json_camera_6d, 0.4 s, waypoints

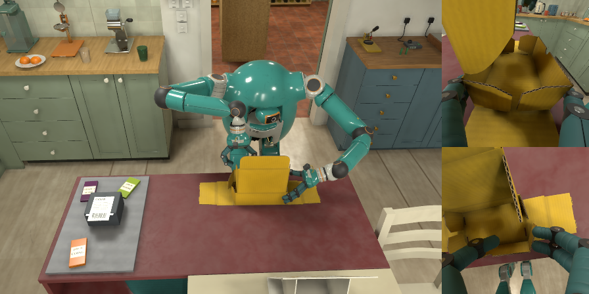R 74 76 1418, 6 93 36, -99 1 14, 45, tips 0 -31 131, 12 31 131, -12 31 131. L 261 160 1468, -93 29 23, -1 -66 75, 126, tips 0 81 143, 12 -77 145, -12 -80 144. Base. Camera 1113, 0 -76 -64
{"right": {"position": [0.074, 0.076, 1.418], "rotation": [-0.128, 0.364, -0.922, -0.990, 0.007, 0.140], "gripper": 0.045, "thumb": [0.000, -0.031, 0.131], "index": [0.012, 0.031, 0.131], "middle": [-0.012, 0.031, 0.131]}, "left": {"position": [0.261, 0.160, 1.468], "rotation": [-0.371, -0.697, -0.613, -0.014, -0.656, 0.754], "gripper": 0.126, "thumb": [0.000, 0.081, 0.143], "index": [0.012, -0.077, 0.145], "middle": [-0.012, -0.080, 0.144]}, "base": [0.000, 0.000, 0.000]}

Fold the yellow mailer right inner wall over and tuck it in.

{"right": {"position": [-0.017, 0.104, 1.428], "rotation": [-0.050, 0.509, -0.859, -0.977, 0.155, 0.149], "gripper": 0.038, "thumb": [0.000, -0.026, 0.128], "index": [0.012, 0.025, 0.129], "middle": [-0.012, 0.025, 0.129]}, "left": {"position": [0.260, 0.160, 1.468], "rotation": [-0.374, -0.695, -0.614, -0.016, -0.658, 0.753], "gripper": 0.126, "thumb": [0.000, 0.077, 0.144], "index": [0.012, -0.073, 0.147], "middle": [-0.012, -0.079, 0.144]}, "base": [0.000, 0.000, 0.000]}
